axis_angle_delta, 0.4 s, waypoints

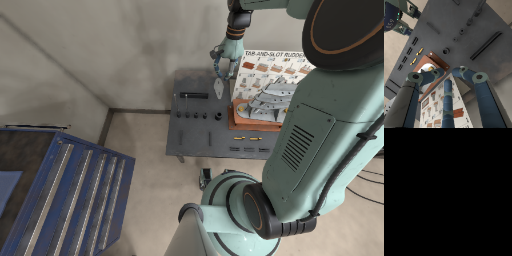R 458 91 1065, -20 -1 -98, 97 17 -20, 19, tips 0 -17 147, 15 9 146, -15 9 146. Base. Camera 29 213 1500, 37 2 -93, 5 -100 0

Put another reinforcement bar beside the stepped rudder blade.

position: -3.9 10.7 -2.2; rotation: 0.15 -0.24 0.96 29.1; gripper: 1.9; index: -0.1 -0.1 0.0; middle: 0.0 0.0 0.0
base: 0.0 0.0 0.0
